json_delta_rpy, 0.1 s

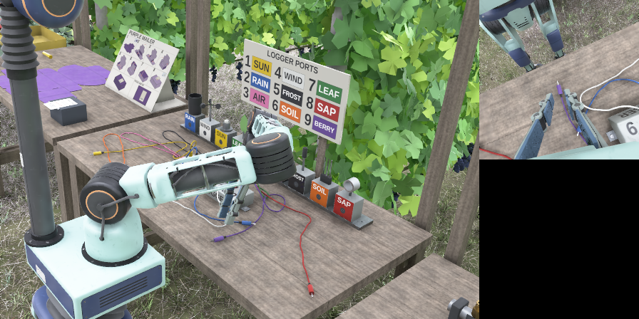R 401 36 84, -34 6 -94, 17 99 0, 28. Base. Camera -454 -942 922, 60 66 -45, 75 -65 5

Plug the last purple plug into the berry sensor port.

{"arm": {"position": {"x": -4.3, "y": 0.4, "z": -10.4}}}
